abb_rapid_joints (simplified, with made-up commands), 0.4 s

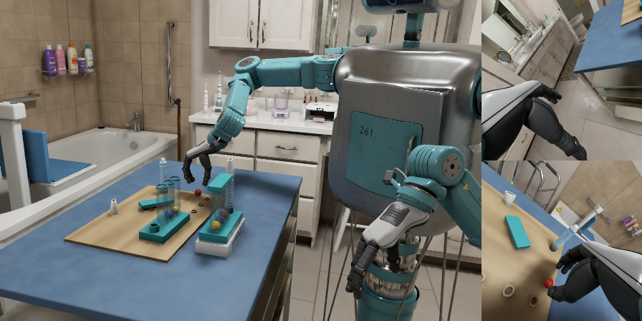R joints 86 80 -108 123 37 -84 122, 395 -456 841, 0 0 -100, 42 -91 0, 37, tips 15 21 125, 24 73 125, 6 73 125. L joints 12 16 -11 137 7 -101 20, 419 215 878, 0 0 -100, -100 0 0, 96, tips 15 12 123, 21 -106 124, 4 -106 125. Torso joints 284. Base. Camera 970 559 1267, -56 -77 -29, -81 58 4
T_ROB_R: MoveAbsJ [86.1,79.9,-108.3,122.7,36.6,-83.6,121.8], v10, fine, tool0;
T_ROB_R: g_MoveTo 37.3;
T_ROB_R: Set_thumb [14.7,21.0,124.7];
T_ROB_R: Set_index [24.2,73.2,125.3];
T_ROB_R: Set_middle [6.3,73.5,125.4];
T_ROB_L: MoveAbsJ [12.0,16.5,-11.0,137.0,7.5,-100.9,19.8], v10, fine, tool0;
T_ROB_L: g_MoveTo 96.0;
T_ROB_L: Set_thumb [15.1,12.0,123.1];
T_ROB_L: Set_index [21.2,-105.7,124.2];
T_ROB_L: Set_middle [4.1,-106.2,125.3];
Set_torso [284.2];
Set_base [0.0,0.0,0.0];

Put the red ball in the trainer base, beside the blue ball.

T_ROB_R: MoveAbsJ [84.5,79.1,-108.9,121.5,35.3,-82.4,123.2], v40, fine, tool0;
T_ROB_R: g_MoveTo 37.6;
T_ROB_R: Set_thumb [14.9,20.8,124.7];
T_ROB_R: Set_index [24.2,73.3,125.3];
Set_base [-0.2,0.0,0.0];
